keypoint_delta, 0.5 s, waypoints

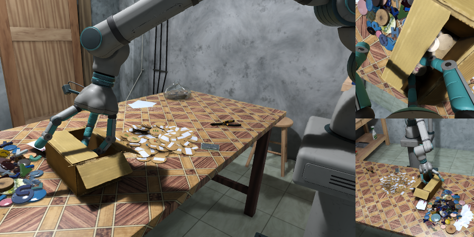R -233 329 651, -22 95 -21, 69 30 66, 102, tips 0 -122 167, 30 8 178, -29 6 177. Camera 412, 2 33 95, 100 -7 0

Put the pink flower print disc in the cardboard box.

R483542485502495501478497479t500499500i479497490m521498491
